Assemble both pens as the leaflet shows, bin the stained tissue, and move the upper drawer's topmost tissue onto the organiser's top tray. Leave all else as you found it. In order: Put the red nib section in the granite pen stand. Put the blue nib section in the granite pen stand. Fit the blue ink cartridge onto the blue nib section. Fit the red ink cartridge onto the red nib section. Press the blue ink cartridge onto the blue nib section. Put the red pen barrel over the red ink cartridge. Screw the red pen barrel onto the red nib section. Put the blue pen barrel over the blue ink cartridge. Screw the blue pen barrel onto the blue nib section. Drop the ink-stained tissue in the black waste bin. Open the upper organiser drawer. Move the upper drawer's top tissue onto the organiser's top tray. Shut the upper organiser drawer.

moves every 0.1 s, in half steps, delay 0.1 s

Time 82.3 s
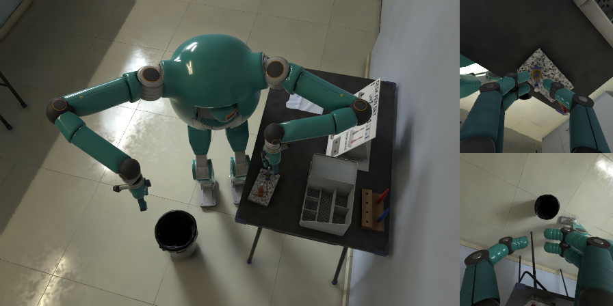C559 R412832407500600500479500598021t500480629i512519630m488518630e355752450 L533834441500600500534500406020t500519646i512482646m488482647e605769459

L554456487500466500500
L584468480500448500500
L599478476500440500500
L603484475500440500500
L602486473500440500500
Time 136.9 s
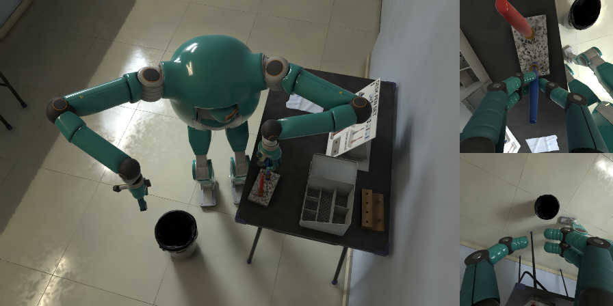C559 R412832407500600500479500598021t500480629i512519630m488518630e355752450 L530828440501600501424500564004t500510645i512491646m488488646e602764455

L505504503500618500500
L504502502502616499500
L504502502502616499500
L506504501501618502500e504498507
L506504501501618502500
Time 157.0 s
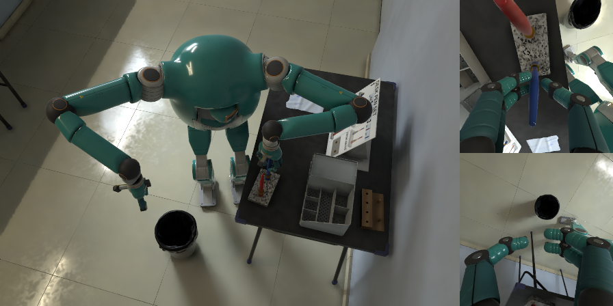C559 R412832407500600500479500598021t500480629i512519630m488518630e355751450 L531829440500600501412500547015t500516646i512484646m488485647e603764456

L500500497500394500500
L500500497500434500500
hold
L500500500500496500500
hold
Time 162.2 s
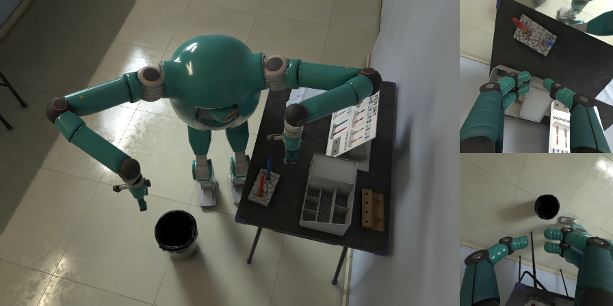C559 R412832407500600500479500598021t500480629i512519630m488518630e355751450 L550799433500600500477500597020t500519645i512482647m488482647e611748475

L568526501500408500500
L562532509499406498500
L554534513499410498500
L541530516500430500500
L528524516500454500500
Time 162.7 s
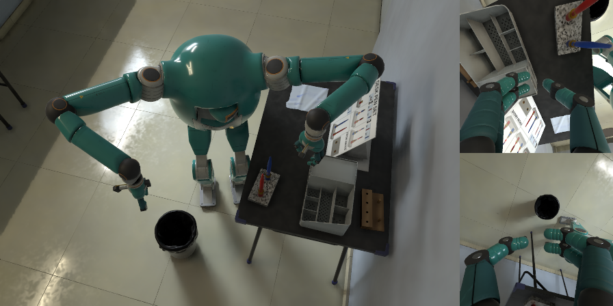C559 R412832407500600500479500598021t500480629i512519630m488518630e355751450 L565806435500600500416500554020t500519645i512482647m488482647e614748489

L513514510500476500500
hold
hold
L500498500499500498500 B499500501
B493497506
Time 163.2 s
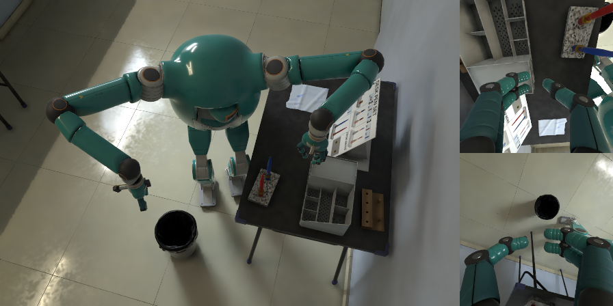C559 R412832407500600500479500598021t500480629i512519630m488518630e355751450 L568809437500600500409500540020t500519645i512482647m488482647e615747494

B483493514
B471488524
B460483533
L498498507 B451478540
B446476545
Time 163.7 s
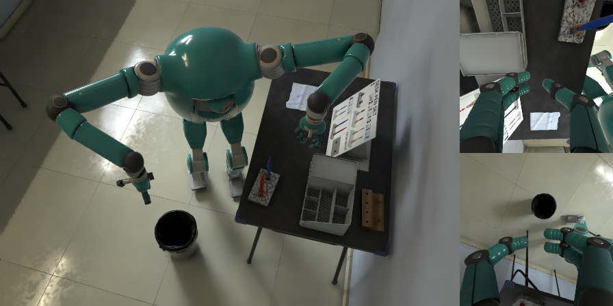C559 R414832415500600500471500596021t500480629i512519630m488518630e354751453 L567809458500600500406500533020t500519645i512482647m488482647e611747514

L497498502500500500500 B444475547
B444475547
L501500497 B446476545
B452478540
B460482534
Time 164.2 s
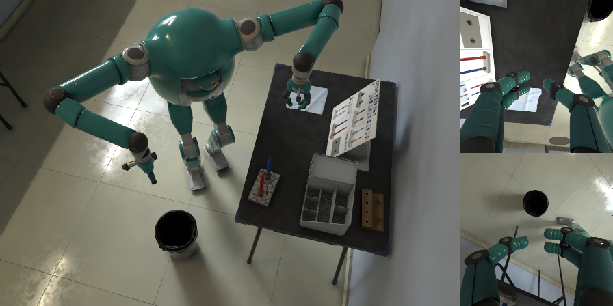C559 R415832436500600499453500588021t500480629i512519630m488518630e349751462 L558808507500600500401500514020t500519645i512482647m488482647e588747574

B470487525
B482492516
hold
hold
hold
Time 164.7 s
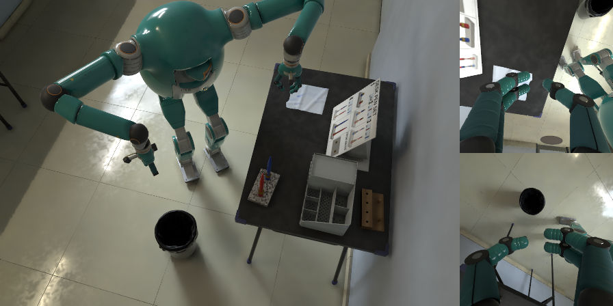C559 R415832441500600499449501586021t500480629i512519630m488518630e348751464 L553808519500600500400500509020t500519645i512482647m488482647e580747589

hold
hold
hold
hold
L503502501t500501501i500499500m500499500
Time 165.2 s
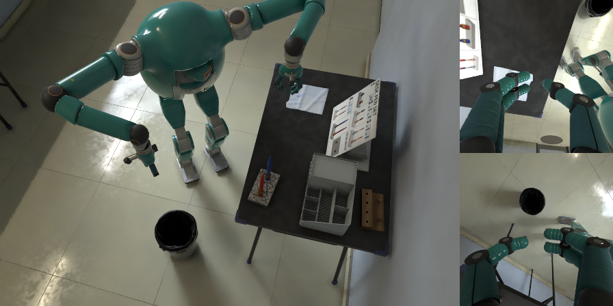C559 R416832440500600500449500586021t500480629i512519630m488518630e348751463 L554809519500600500400500509020t500519645i512482647m488482647e580747588

L515514516500496500500t500510501i500491500m500490500
L531528531500492500500t500513500i500487500m500487500
L547540544500490500500
L555548554500488500500
L558554557500486500500t500502500
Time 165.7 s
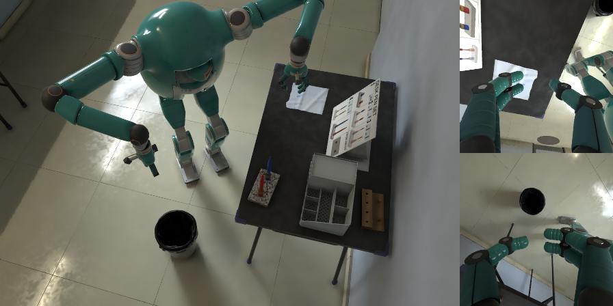C559 R416832440500600500449500586021t500480629i512519630m488518630e348751463 L562816526500600500400500503044t500531645i512470647m488470647e578746596

L558556557500486500500
L560558557500486500500
L558558557500486500500
L556560554500486500500e487496522
L551562549500488500500
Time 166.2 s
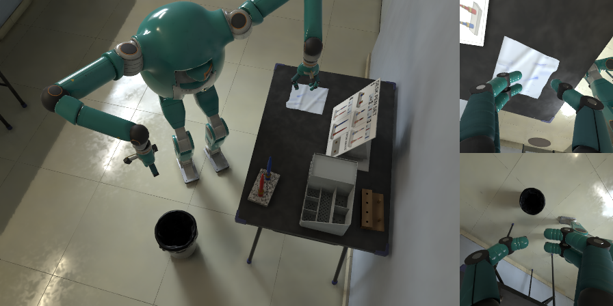C559 R416832440500600500449500586021t500480629i512519630m488518630e348751464 L577831542500600501401500490047t500532645i512469647m488469647e571741608

L537556537499492498500
L524542525499496498500
L511524511500498500500
L503508503
hold
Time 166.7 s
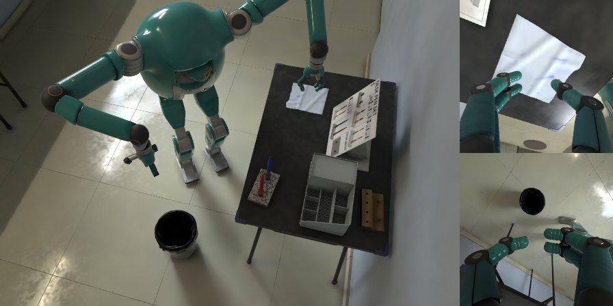C559 R416832440500600500449500586021t500480629i512519630m488518630e348751464 L585842550500600500401500484047t500532645i512469647m488469647e571741609

hold
hold
hold
L499500498
L499500496
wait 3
L502518499
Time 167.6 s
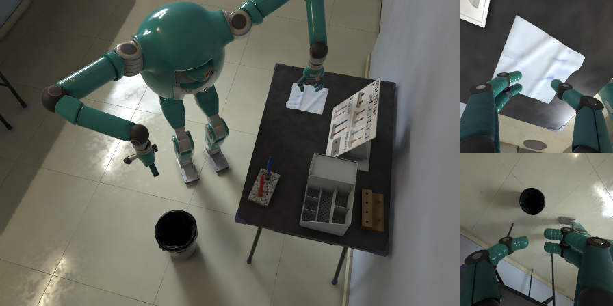C559 R416832440500600500449500586021t500480629i512519630m488518630e348751463 L585842549500600500401500484047t500532645i512469647m488469647e571741608

L504536500
L504542500
L504540500
L503534501
L503530501
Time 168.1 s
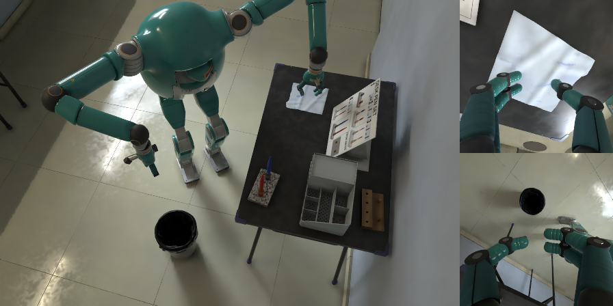C559 R416832440500600500449500586021t500480629i512519630m488518630e348751463 L586851549500600500401500484047t500532645i512469647m488469647e574744604

L502526499
L499524498
L498514501
hold
hold
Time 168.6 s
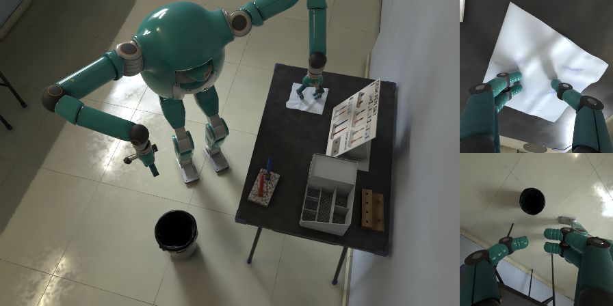C559 R415832440500600500449500586021t500480629i512519630m488518630e348751463 L586856549501600500401501484046t500532645i512469646m488469646e576747601

Lt500496500i500504500m500504500
Lt500495500i500505500
Lt500495500m500505500
Lt500495500i500504500m500504500
Lt500495500i500504500m500504500
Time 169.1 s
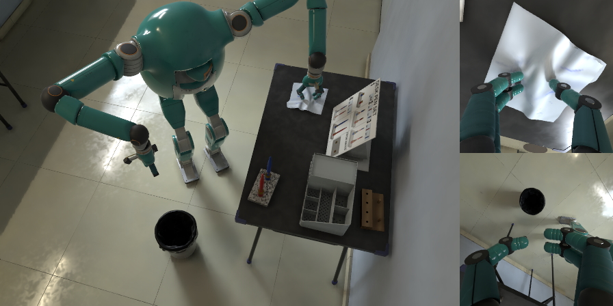C559 R415832440500600500449500586021t500480629i512519630m488518630e348751463 L586856549500600500401501484040t500528645i512472646m488472646e576746601

Lt500495500i500504500m500504500
Lt500495500i500504500m500504500
Lt500495500i500504500m500504500
Lt500495500m500504500
Li500504501m500504501
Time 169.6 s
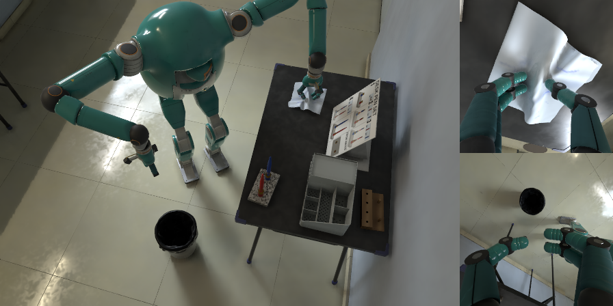C559 R415832440500600500449500586021t500480629i512519630m488518630e348751463 L586856549500600500401500484027t500522645i512477646m488478646e576747601

Lt500496501m500504501
Lt500496501i500504501m500504501
Lt500495500i500504500m500505500
Lt500494500i500505500m500505500
Lt500495500i500505500m500505500
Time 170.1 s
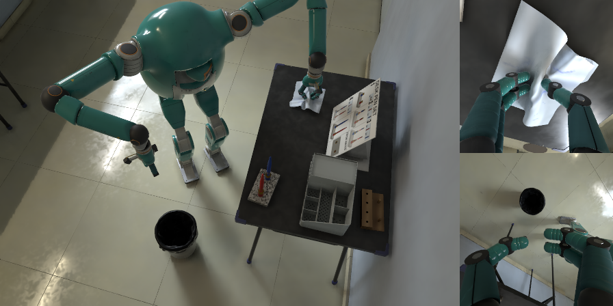C559 R415832440500600500449500586021t500480629i512519630m488518630e348751463 L586856549500600500401500484014t500515646i512483646m488484647e576747601

Lt500495500i500504500m500505500
Lt500495500i500504500m500505500
Lt500495500i500504500m500505500
Lt500496500i500504500m500504500
Lt500496500i500504500m500504500
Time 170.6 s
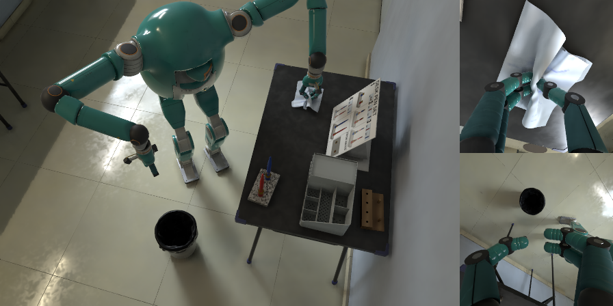C559 R415832440500600500449500586021t500480629i512519630m488518630e348751463 L586856549500600500401500484000t500506645i512490646m488491646e576747601

Lt500496500i500504500m500504500
Lt500501500i500504500m500505500
Li500505500m500506500
Li500506500m500501500
Li500506500
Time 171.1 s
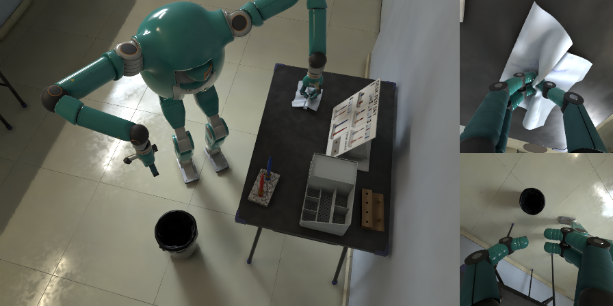C559 R416832440500600500449500586021t500480629i512519630m488518630e348751463 L586856549500600500401500484000t500508646i512494647m488494647e576746602

Li500506499m500499499
Lt500494498i500504498m500506498
Lt500485493i500510495m500513495
Lt500478487i500516491m500518491
Lt500477486i500518490m500519490
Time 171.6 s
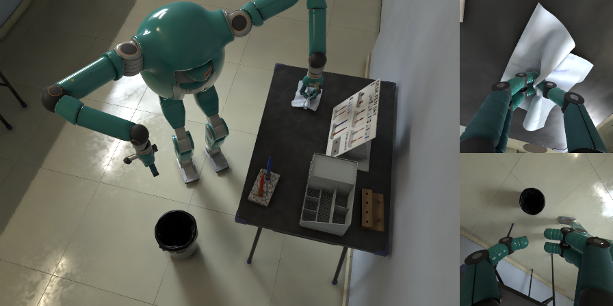C559 R415832440500600500449500586021t500480629i512519630m488518630e348751463 L586856549500600500401500484000t500508646i512495647m488495647e576746602

L499502503
L501480502m500518491
L500452500
L500422500
L500404500e468474546
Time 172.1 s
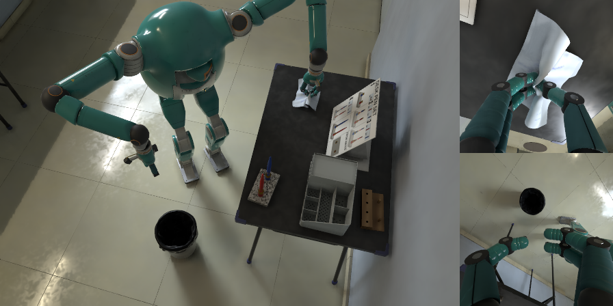C559 R416832440500600500449500586021t500480629i512519630m488518630e348751463 L586849549500600500401500484000t500507645i512495646m488496646e574744604

L500396500
L500400500
L501422502
L500444500
L500470500
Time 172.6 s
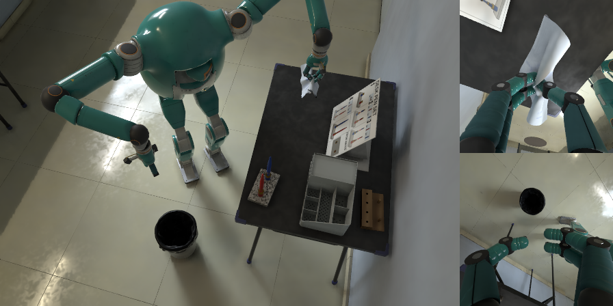C559 R416832440500600500449500586021t500480629i512519630m488518630e348751463 L586823549500600500401500484000t500507645i512495646m488496646e565738615

hold
hold
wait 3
L502502499
hold
hold
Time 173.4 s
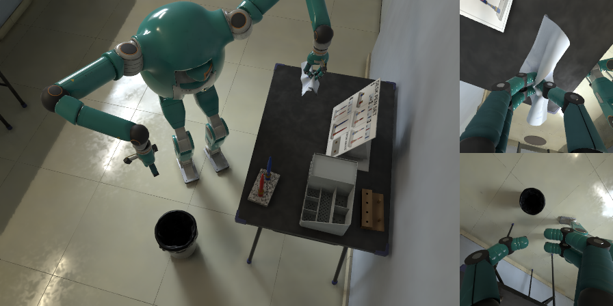C559 R416832440500600500449500586021t500480629i512519630m488518630e348751463 L586822549500600500401500484000t500507645i512495646m488496646e565738615

hold
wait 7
L482498486
L462498467
L445496450
L433496442
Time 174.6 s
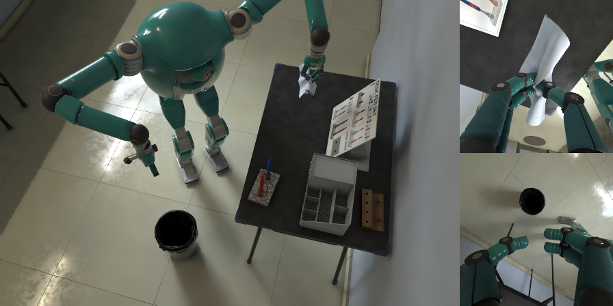C559 R416832440500600500449500586021t500480629i512519630m488518630e348751463 L581822544500600500401500484000t500507645i512495646m488496646e567738614

L427494438
L427494438
L427492438
L428492439
L426492440
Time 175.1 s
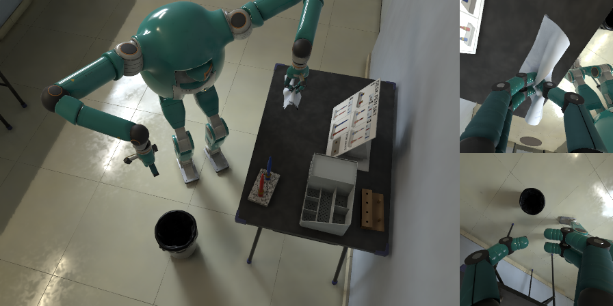C559 R416832440500600500449500586021t500480629i512519630m488518630e348751463 L561820527500600500401500484000t500507645i512495646m488496646e576744600

L426494440
L424494439e522530400
L424492441
L425492443499500498500
L427496448
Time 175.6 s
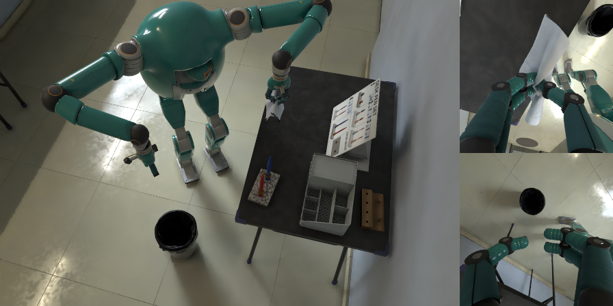C559 R416832440500600500449500586021t500480629i512519630m488518630e348751463 L540818510500600500401500484000t500507645i512496646m488496646e583753574

L440494459498500501500
L455496472
L475498486
hold
hold
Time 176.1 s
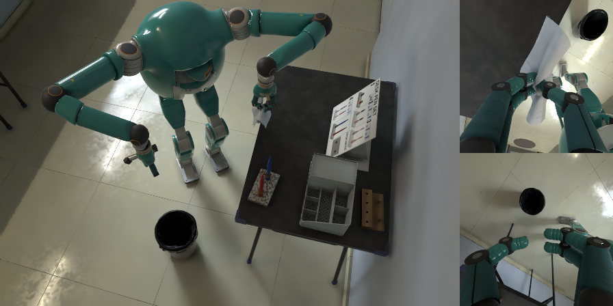C559 R416832440500600500449500586021t500480629i512519630m488518630e348751463 L528817502500600500401500484000t500507645i512496646m488496646e582758554

hold
B501500498
B502499492
B504497482
B506495471
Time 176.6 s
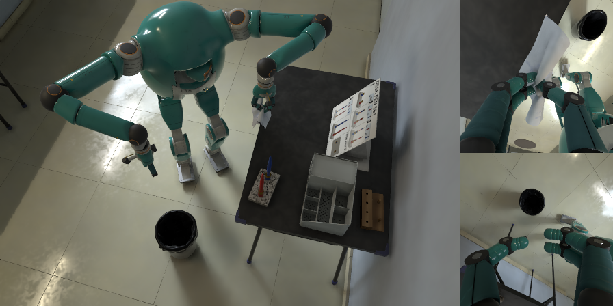C559 R412832440500600499451500587021t500480629i512519630m488518630e345751465 L527817499500600499401500487000t500507645i512496646m488496646e581758549

B508493461
B510492451
B511490443
B512489436
B514488430
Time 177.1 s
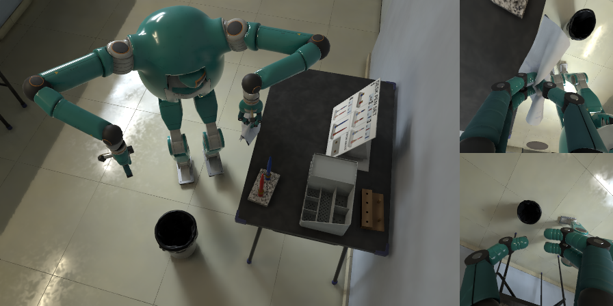C559 R386832441500600499469500595021t500480629i512519630m488518630e325751479 L509817477500600500400500506000t500507645i512496646m488496646e572758516

B515487426
B515486423
B515486422
L499500501 B515486421
B515487423
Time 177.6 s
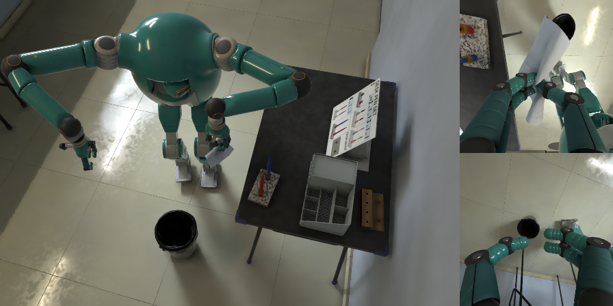C559 R347832453500600499498501600021t500480629i512519630m488518630e299751506 L475817451500600500406500535000t500507645i512496646m488496646e547758470

B514487427
B514488431
B513489437
B511491444
B509492452
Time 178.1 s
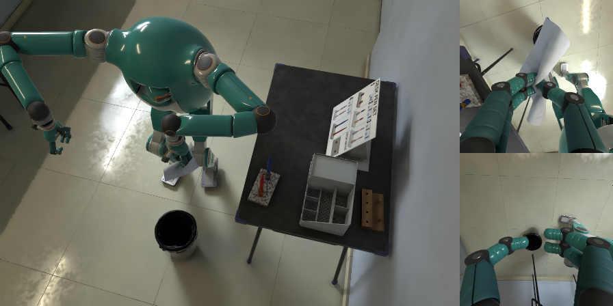C559 R317832471500600500523500597021t500480629i512519630m488518630e285751535 L441818438500600500418500557000t500507645i512496646m488496646e516758438

B507494462
B506495473
B504497483
B501499493
hold
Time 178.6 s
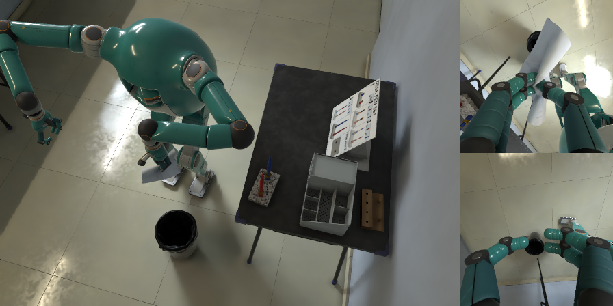C559 R308832480500600500532500595021t500480629i512519630m488518630e281751546 L428818435500600500424500565000t500507645i512496646m488496646e503758428

hold
hold
hold
hold
hold
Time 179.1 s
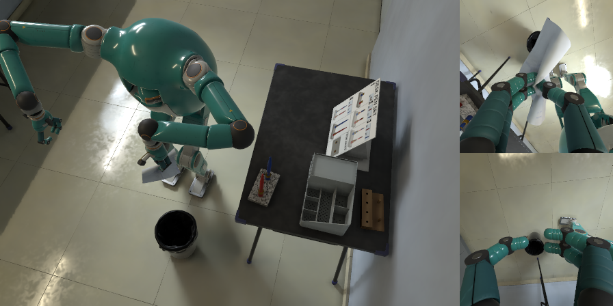C559 R308832480500600500532500595021t500480629i512519630m488518630e282751547 L428817435499600500424500565000t500507645i512496646m488496646e503758429

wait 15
L497528497500498500500
L496560494500496500500
L495586492500494500500
L493600491500494500500
L491606490500492500500
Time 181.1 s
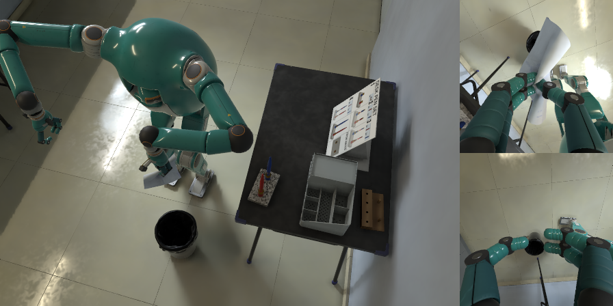C559 R308832480500600500532500595021t500480629i512519630m488518630e282751547 L428829434500600500422500562000t500507645i512496646m488496646e501764427

L493608491500492500500e486550493
L493608491500492500500
L493606491500492500500
L494608493500492500500
L494608493500492500500
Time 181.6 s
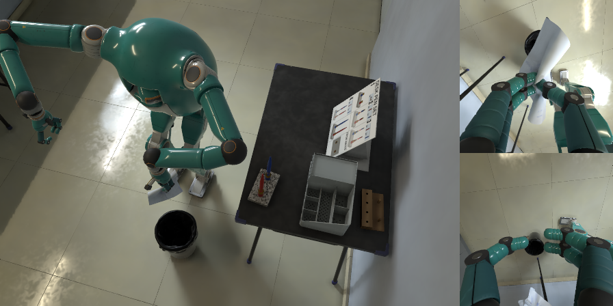C559 R308832480500600500532500595021t500480629i512519630m488518630e282751547 L426859431501600501417500556000t500507645i512496646m488496646e496780425

L492606493500492500500
L491606495498492499500
L493608495498492499500
L493608495499490502500e472558513
L493606495500490500500
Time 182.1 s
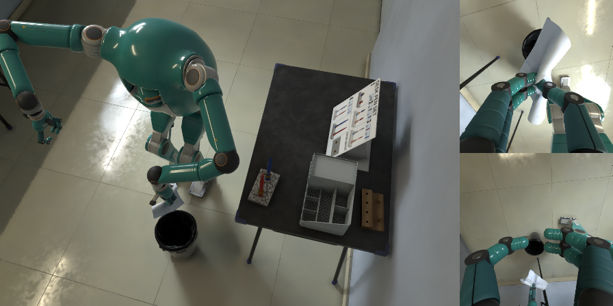C559 R308832480500600500532500595021t500480629i512519630m488518630e282751547 L424891429502600501413501549000t500507645i512496646m488496646e488801428

L491606497500490500500
L490608498500490500500
L490608498498488499500
L489606500498488499500
L489604502500488500500
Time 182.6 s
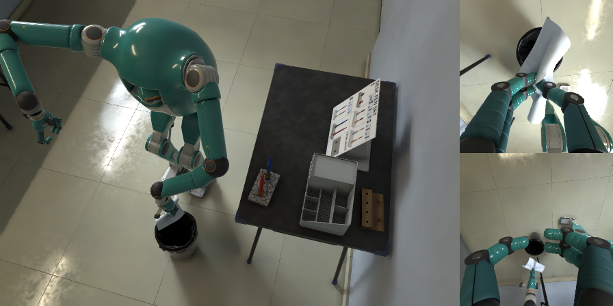C559 R308832480500600500532500595021t500480629i512519630m488518630e282751546 L422918429503600502409502541000t500507645i512496646m488496646e479815433

L489586502500492500500
L490562503498494499500
L495532502
hold
hold
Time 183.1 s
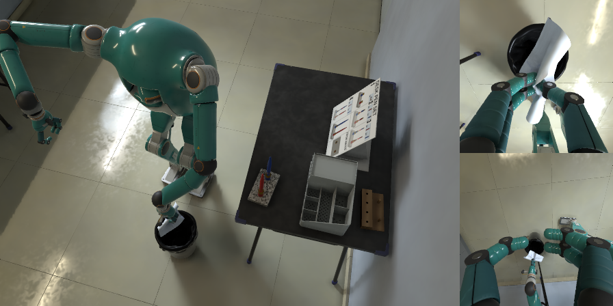C559 R308832480500600500532500595021t500480629i512519630m488518630e282751546 L419938429503600502406502534000t500507645i512496646m488496646e468827442

L500500500
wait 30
R500502500 L500502500
R500514500e495532502 L502514505e503514497
R502534501503500499500e490566505 L504532508502500501500e506534496
R501548503e488582504 L504546506e506550496
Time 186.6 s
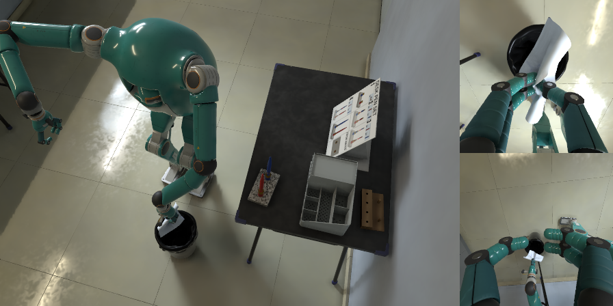C559 R308833480500600500532501595021t500480629i512519630m488518630e281754547 L419940430503600502406502534000t500507645i512496646m488496646e468828442

R500550500e490580505 L499550497500500500500e501552498
R498546499e492572505 L499546497e501550498
R498538499e494562504 L499538497e506544496
R500534500e494558504 L499536496e507542494
R500536500e494562504 L498536495e506544496
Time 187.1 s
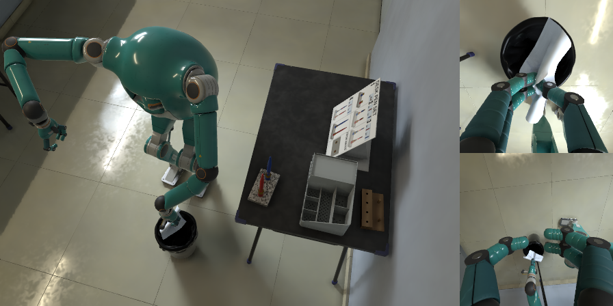C559 R308847481500600501532499595021t500480629i512519630m488518630e278777547 L420953430503600503406502534000t500507645i512496646m488496646e470844441

R498530499497500501500e496560505 L498530495e509540493
R501516498e496548505 L498514495497500501500e512526491
R501502498e497526501 L498502495e508510496
hold
hold
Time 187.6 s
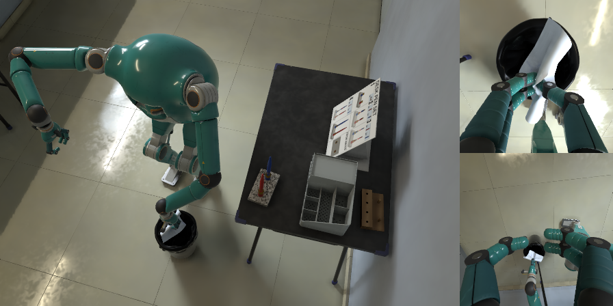C559 R308852480500600500532501595021t500480629i512519630m488518630e278787548 L419958429503600502406502534000t500507645i512496646m488496646e472850440

hold
E442500
hold
hold
hold
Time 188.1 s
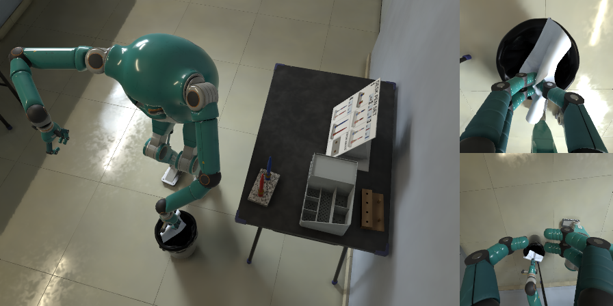C559 R308852480500600500532500595021t500480629i512519630m488518630e278787548 L419958429503600502406502534000t500507645i512496646m488496646e472850440

hold
hold
hold
L500518500
L500538502
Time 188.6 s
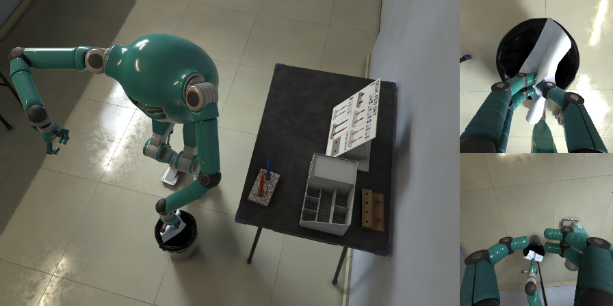C559 R308852480500600500532500595021t500480629i512519630m488518630e278787548 L419959429503600502406502534000t500507645i512496646m488496646e472850440

L502550502
L502554500
L502556500
L500554502500500500500
L500548500
